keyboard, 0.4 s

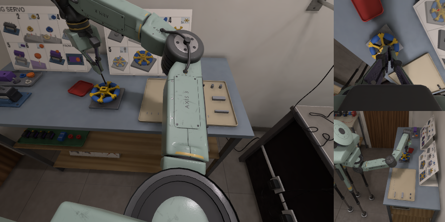R -275 341 488, 0 100 0, 68 0 73, 4. Base. Camera 489, 0 79 62, 100 0 0

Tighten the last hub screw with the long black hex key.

> a1 s1 q8 x4
